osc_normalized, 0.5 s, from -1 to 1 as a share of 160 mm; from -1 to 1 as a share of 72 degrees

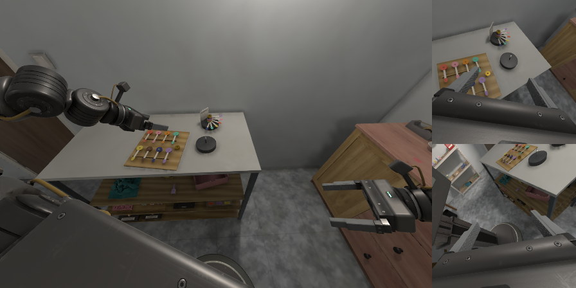R 381 -204 247, -6 83 -56, 97 -9 -24, 110. L 459 405 295, 72 -21 -66, -28 -96 0, 104. Camera 125 27 630, 65 25 -72, 36 -93 0

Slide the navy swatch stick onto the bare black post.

[0.000, -0.001, 0.000, 0.000, 0.000, 0.000, -1.00, 0.187, 0.390, -0.445, 0.002, 0.003, -0.063, -0.59]
